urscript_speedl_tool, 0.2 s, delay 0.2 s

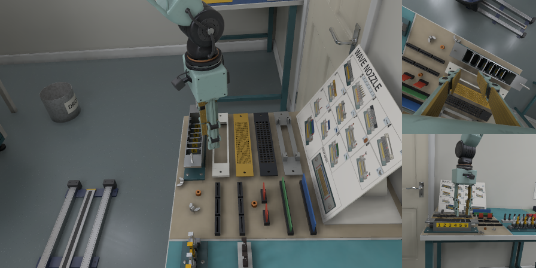R -32 668 728, -1 100 -1, -29 1 96, 55. Camera 766, -6 67 74, 100 9 0

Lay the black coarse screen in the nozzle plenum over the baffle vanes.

speedl(in_tool([-0.194, -0.078, 0.001, -0.01, 0.00, -1.47]), a=5)
rq_move(172)
